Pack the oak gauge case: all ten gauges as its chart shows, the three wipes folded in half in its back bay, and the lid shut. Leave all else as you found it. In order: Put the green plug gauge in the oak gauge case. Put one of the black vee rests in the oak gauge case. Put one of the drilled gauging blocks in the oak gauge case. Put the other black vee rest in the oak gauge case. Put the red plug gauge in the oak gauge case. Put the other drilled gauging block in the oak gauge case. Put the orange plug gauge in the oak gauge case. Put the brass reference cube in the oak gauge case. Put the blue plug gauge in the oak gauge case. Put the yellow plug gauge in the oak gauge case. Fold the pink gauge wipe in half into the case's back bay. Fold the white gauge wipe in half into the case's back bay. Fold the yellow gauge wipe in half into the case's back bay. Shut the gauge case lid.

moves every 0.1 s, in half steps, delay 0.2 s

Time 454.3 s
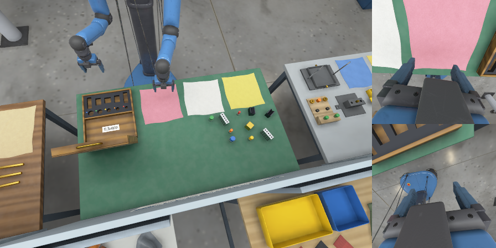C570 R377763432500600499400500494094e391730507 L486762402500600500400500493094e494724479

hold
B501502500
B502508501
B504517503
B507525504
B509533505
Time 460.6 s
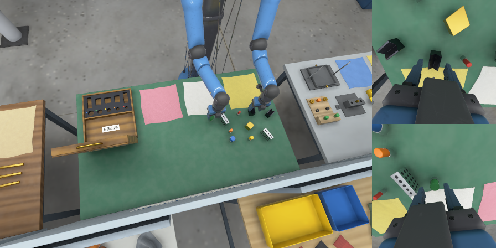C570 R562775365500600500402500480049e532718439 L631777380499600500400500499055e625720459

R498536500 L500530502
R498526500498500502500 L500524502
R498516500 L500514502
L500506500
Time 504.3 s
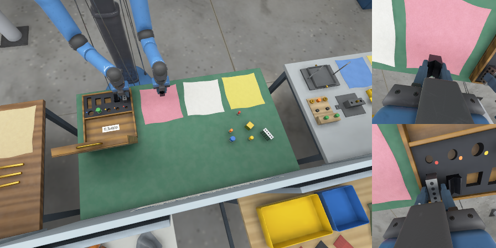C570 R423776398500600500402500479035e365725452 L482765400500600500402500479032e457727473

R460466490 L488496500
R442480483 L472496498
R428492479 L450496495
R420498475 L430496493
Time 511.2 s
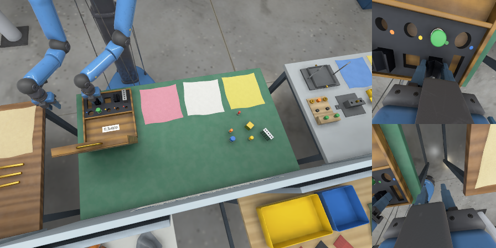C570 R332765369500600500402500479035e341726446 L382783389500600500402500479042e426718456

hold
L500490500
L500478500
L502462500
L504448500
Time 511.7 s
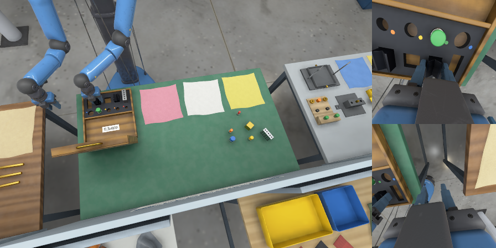C570 R332765369500600500402500479035e341726446 L382781389500600500402500479042e426718456

L512444500
L524452498498498498500
L546466494496496498500
L568480491494496498500
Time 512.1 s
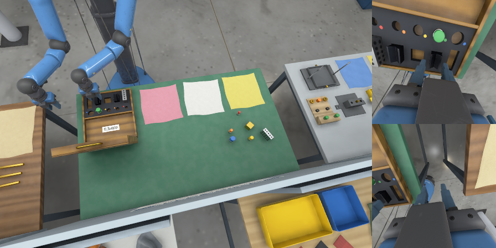C570 R331765369500600500402500479035e341726446 L384770389500600500402500479042e426718456

L582490489492496498500
L586492489492494498500
L588492489492494496500
R502500502 L588494489492494496500
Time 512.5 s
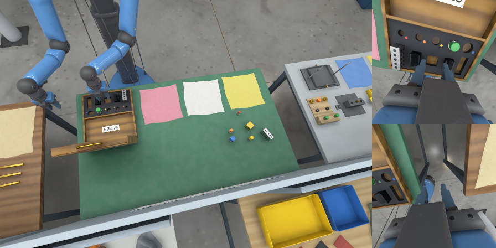C570 R332765369500600500402500479035e341726446 L399766387501600495403500476042e433722460

R512500502 L588494491492494498500
R526498502 L588492489492496498500
R550498507500498500500 L586494489494496496500
R570500509500496500500 L586494487494494496500
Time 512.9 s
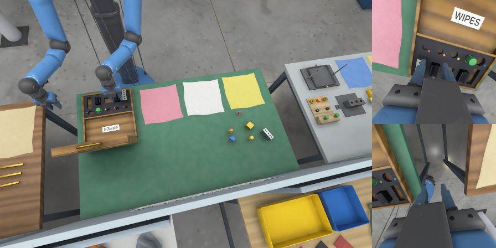C570 R333765369500600500402500479035e342726446 L416765385503599489404500472042e440725464

R582500509500496500500 L586496479492494496500
R586498509500496500500 L582496471490492496503
R586500509500496498500 L578498463490492496500
R584500509500496498500 L574500455492490496500
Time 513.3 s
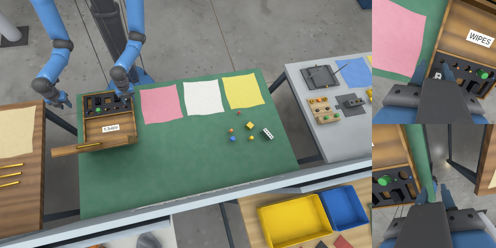C570 R349765371499600500403499476035e345726448 L438764381506598483405500467042e446726467

R584500509500496500500 L573500451492490496500
R586500509500496500500 L575500449490490496500
R586500509500496498500 L575500449490490496500
R586498509500496498500 L574500451490490494503
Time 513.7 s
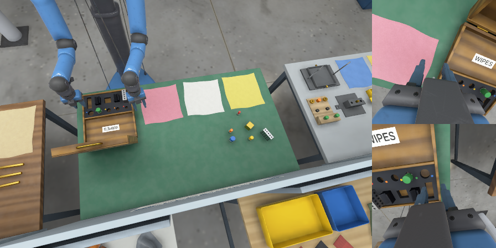C570 R368765373499600500404499473035e350726448 L454764371510597478408500461045e449724462

R586498511500496498500 L572500453490492494500
R584500511500496500500 L564500457492492496500
R582498509500496500500 L548500466494494498500
R576500509500496498500 L530498478496496498500
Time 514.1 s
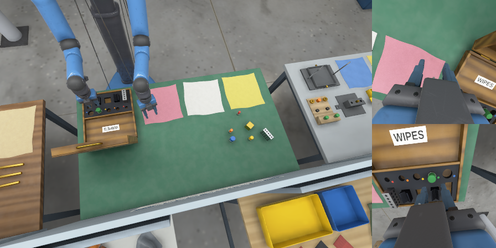C570 R387765375500600500404500470035e355725447 L471764360515595472411500454048e453722455

R556500507 L512498490
R534498504500498498500 L502498498
R516498502
hold
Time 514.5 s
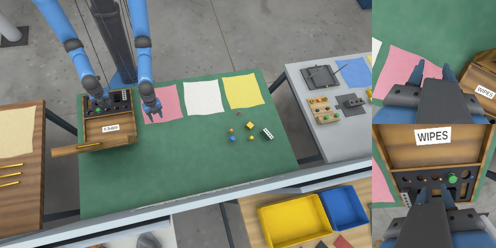C570 R402765377500600500405500468035e361724444 L476764355517594470412500452048e456719451

hold
hold
hold
hold
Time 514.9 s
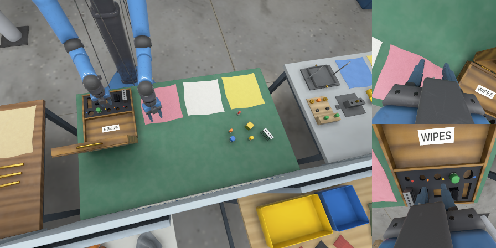C570 R403765377500600500405500468035e362723443 L476764356517594470412500452048e456720451

B500501500
B501506500
B503512500
B504519500
R506500500500500502500 B505526500
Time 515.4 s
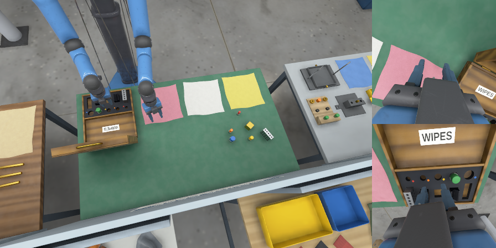C570 R404765377501600500405501468035e363723444 L477764356517594470412501452048e457720451

B506532500
B507537500
B508542500
B509547499
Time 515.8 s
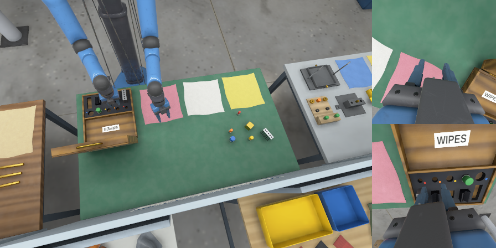C570 R416765377500600500405500468035e374723444 L490764356517594470412501452048e468720451

B510552499
B511556500
B512559500
B513563500
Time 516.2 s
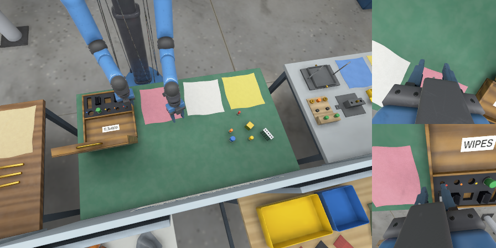C570 R438765377500600500405500468035e395723444 L511764356517594470412501452048e489720451

B513566500
B513567500
B513569500
B514570500
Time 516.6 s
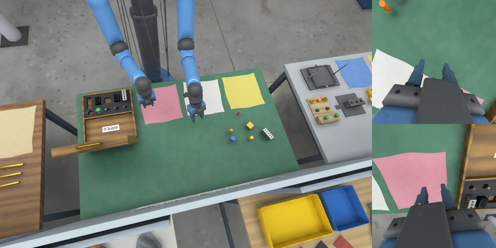C570 R467765377500600500405500468035e423723444 L541764355517594470412500452048e517720451

B514570500
B514570500
B513568499
B513567499
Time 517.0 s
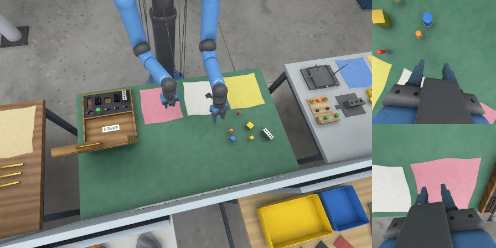C570 R499765377500600500405500468035e454723443 L572764355517594470412500452048e548720451

B513565500
B512563500
B511559500
B511556500
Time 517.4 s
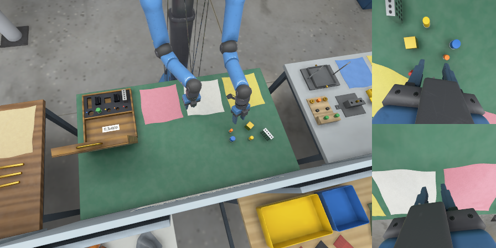C570 R529765377500600500405500468035e485723443 L602764355517594470412500452048e579720451

B511551500
B509547500
B508541500
B507537500
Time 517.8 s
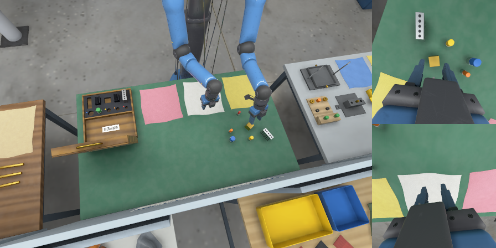C570 R551765377500600500405500468035e510723443 L625764355516594470412500452048e604720451

B506531500
B505525500
B504518500
B502512500
